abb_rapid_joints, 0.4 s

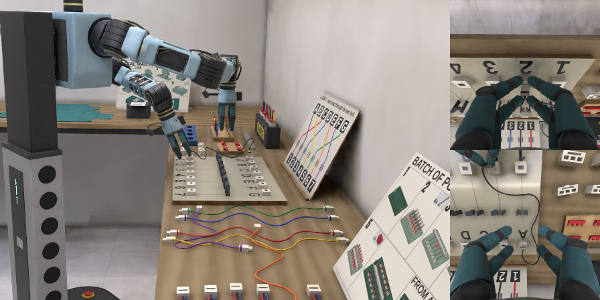R joints 64 45 -69 89 72 -91 -11, 516 -235 144, 0 0 -100, 63 78 0, 39, tips 19 -28 131, 19 28 131, -19 28 131, -19 -28 131. L joints 60 -10 -100 83 39 -71 -26, 350 -198 60, 32 -26 -91, 63 78 0, 6, tips 18 11 131, 19 -11 131, -19 -10 131, -19 11 131. Torso joints 761. Base. Camera -784 -1591 509, 67 70 -24, 73 -69 3
T_ROB_R: MoveAbsJ [63.9,44.9,-68.9,88.8,71.9,-91.4,-10.8], vmax, fine, tool0;
T_ROB_R: g_MoveTo 39.4;
T_ROB_R: Set_thumb [18.8,-27.6,130.9];
T_ROB_R: Set_index [18.6,28.1,131.1];
T_ROB_R: Set_middle [-18.6,27.6,131.5];
T_ROB_R: Set_ring [-18.6,-27.9,131.4];
T_ROB_L: MoveAbsJ [59.9,-10.1,-100.4,83.5,38.8,-71.0,-25.6], vmax, fine, tool0;
T_ROB_L: g_MoveTo 6.1;
T_ROB_L: Set_thumb [18.3,11.4,130.8];
T_ROB_L: Set_index [18.6,-11.0,130.7];
T_ROB_L: Set_middle [-18.6,-10.5,130.9];
T_ROB_L: Set_ring [-18.6,10.6,130.9];
Set_torso [760.8];
Set_base [0.0,0.0,0.0];

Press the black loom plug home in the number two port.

T_ROB_R: MoveAbsJ [63.9,44.8,-68.9,88.5,71.9,-91.4,-11.0], vmax, fine, tool0;
T_ROB_R: g_MoveTo 39.9;
T_ROB_R: Set_thumb [18.9,-27.8,130.9];
T_ROB_R: Set_index [18.6,28.4,131.2];
T_ROB_R: Set_middle [-18.6,27.3,131.3];
T_ROB_R: Set_ring [-18.6,-28.0,131.3];
T_ROB_L: MoveAbsJ [59.0,-10.3,-101.0,82.0,38.2,-69.6,-26.0], vmax, fine, tool0;
T_ROB_L: g_MoveTo 0.0;
T_ROB_L: Set_thumb [18.3,4.9,130.8];
T_ROB_L: Set_index [18.6,-4.6,130.7];
T_ROB_L: Set_middle [-18.6,-3.4,131.2];
T_ROB_L: Set_ring [-18.6,4.2,131.1];
